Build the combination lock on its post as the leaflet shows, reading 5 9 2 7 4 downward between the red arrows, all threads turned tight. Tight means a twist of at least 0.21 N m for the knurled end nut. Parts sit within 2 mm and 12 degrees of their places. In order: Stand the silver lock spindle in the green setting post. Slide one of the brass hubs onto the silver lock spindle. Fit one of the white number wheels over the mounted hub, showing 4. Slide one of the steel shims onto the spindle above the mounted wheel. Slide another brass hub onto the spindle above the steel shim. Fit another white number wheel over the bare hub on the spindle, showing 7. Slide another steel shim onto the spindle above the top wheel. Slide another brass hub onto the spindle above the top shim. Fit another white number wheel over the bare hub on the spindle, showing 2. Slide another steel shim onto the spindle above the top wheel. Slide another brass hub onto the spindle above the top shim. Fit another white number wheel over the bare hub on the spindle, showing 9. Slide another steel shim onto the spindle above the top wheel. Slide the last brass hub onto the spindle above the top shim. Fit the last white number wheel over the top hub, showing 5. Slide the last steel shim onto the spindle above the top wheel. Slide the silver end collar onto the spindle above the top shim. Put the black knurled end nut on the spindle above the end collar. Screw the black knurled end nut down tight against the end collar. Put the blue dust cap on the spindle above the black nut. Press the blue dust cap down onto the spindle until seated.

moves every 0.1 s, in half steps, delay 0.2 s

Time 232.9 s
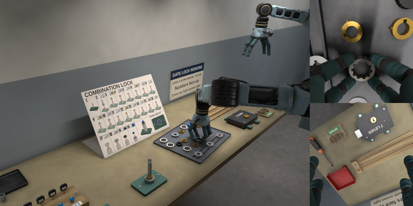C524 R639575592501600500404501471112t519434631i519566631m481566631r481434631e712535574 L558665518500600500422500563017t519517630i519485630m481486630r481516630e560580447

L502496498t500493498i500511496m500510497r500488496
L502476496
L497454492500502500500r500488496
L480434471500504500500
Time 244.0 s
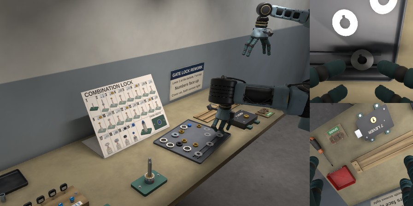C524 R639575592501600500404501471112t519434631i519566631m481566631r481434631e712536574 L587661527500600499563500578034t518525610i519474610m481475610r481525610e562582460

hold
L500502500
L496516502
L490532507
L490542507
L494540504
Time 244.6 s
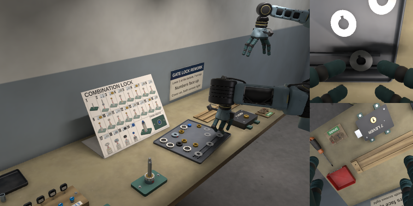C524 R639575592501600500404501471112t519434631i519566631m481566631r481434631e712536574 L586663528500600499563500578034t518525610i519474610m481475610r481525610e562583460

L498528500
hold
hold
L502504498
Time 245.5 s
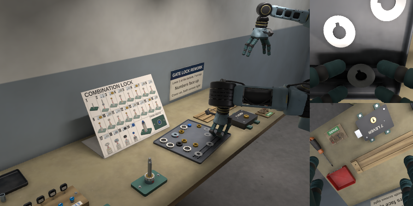C524 R639575591501600500404501471112t519434631i519566631m481566631r481434631e712536574 L585668529500600499563500578033t518524610i519475610m481476609r481524609e562586461

Lt500495500i500505499m500505500r500495500
Li500505500m500505501r500495501
Lt500495500i500505500
Lt500495500i500505500m500504501r500496501
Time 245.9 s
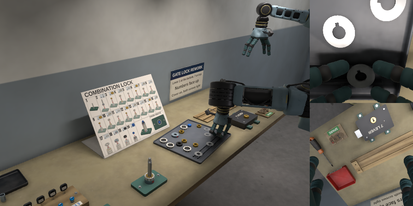C524 R639575591501600500404501471112t519434631i519566631m481566631r481434631e712536574 L585669529500600499563500578020t518518609i519481609m481483608r481517608e562586461

Lt500495500i500505500m500504500r500496500
L500504498t500495500i500505500m500504500r500496500
Li500505500m500504501r500496501
Lt500500499i500501499m500501500r500499500
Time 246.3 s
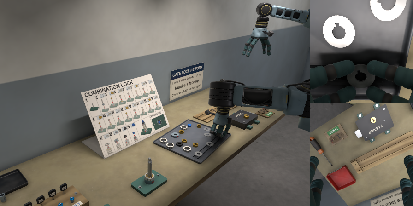C524 R639575591501600500404501471112t519434631i519566631m481566631r481434631e712536574 L585669529500600499563500578010t519512609i519486609m481487608r481513608e562586461

Lt500498498i500502497m500503498r500498498
Lt500497497i500505496m500505496r500495496
hold
L502498498
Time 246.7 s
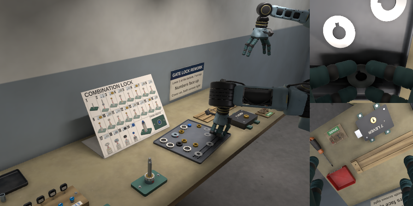C524 R639575591501600500404501471112t519434631i519566631m481566631r481434631e712536574 L585669529500600499563500578009t519512608i519487608m481487608r481512608e562586461

L500478496e500486500
L495456492500494500500e495474488
L474436474500476500500
L451430449500456500500
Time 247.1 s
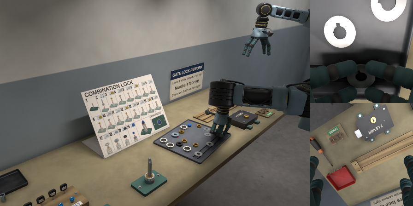C524 R639575592501600500404501471112t519434631i519566631m481566631r481434631e712535574 L585666528500600499563500578009t519512608i519487608m481487608r481512608e562584461

L423438423500432500500
L402452404500414500500
L389462393500402500500
L384466387498398500500
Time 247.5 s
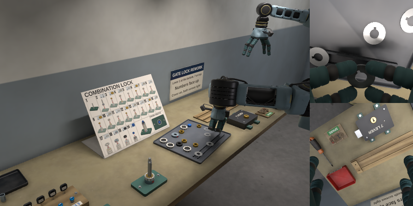C524 R639575592501600500404501471112t519434631i519566631m481566631r481434631e712535574 L575657519500600500536500593009t519512608i519487608m481487608r481512608e560580446

L384466385498396500500
L384468385498396500500
L384468385498396500500
L384468385498396500500
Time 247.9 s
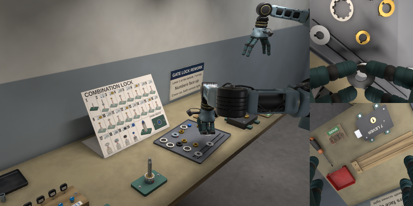C524 R639575591501600500404501471112t519434631i519566631m481566631r481434631e712535574 L554651499501600501474500596009t519512608i519487608m481487608r481512608e562580426

L384468385498396500500
L384468385498396500500
L384468385498396500500
L382468383498396502500
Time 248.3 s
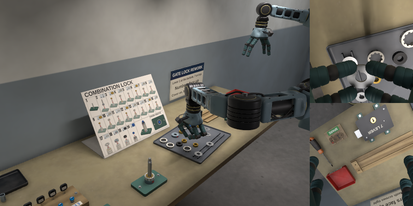C524 R639575591501600500404501471112t519434631i519566631m481566631r481434631e712535574 L537646484501600501431500572009t519512608i519487608m481487608r481512608e567581413

L382468383498396502500
L384468383498396502500
L386474387498396500500
Re498500498 L389482389498396500500e491490517
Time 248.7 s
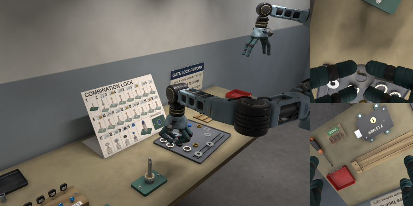C524 R639575591501600500404501471112t519434631i519566631m481566631r481434631e712535574 L519642466501600501403501524009t519512608i519487608m481487608r481512608e570582408

L399490400498406500500
L414494413498418502500
L438498436498438502500
L459500457496458504500
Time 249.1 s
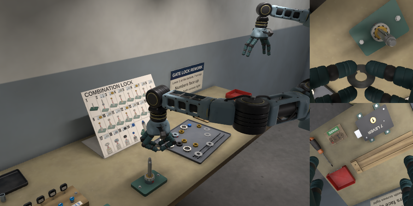C524 R639575591501600500404501471112t519434631i519566631m481566631r481434631e712535574 L502640450502600502404502472009t519512608i519487608m481487608r481512608e568581411

L476500475498476502500
L489498489498488502500
hold
hold
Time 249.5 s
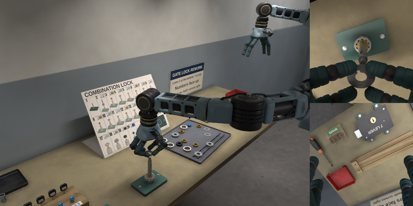C524 R639575591501600500404501471112t519434631i519566631m481566631r481434631e712535574 L496640444501600501411501454009t519512608i519487608m481487608r481512608e567580414

hold
hold
L509504489500506502500
L515510481500512502500
L515516481500512500500
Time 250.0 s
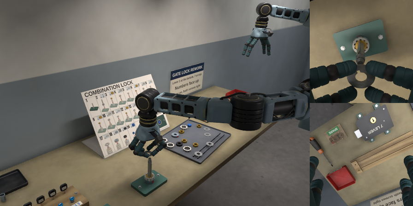C524 R639575591501600500404501471112t519434631i519566631m481566631r481434631e712535574 L496640444500600501411500455009t519512608i519487608m481487608r481512608e567580413

L511518487
L508522493
L504528498
L504536500
